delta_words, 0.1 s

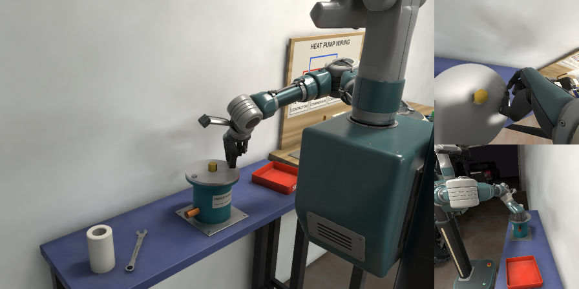R 51 480 1022, 0 100 0, -12 0 99, 10, tips 17 29 106, 17 65 108, 7 44 74, -10 41 65, -22 40 59. Camera 1407, 1 38 93, 100 -2 0

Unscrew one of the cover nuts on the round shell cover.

R right 0 tipaway 0 close 2t500502500i500498500m500500499r500500500l500500499
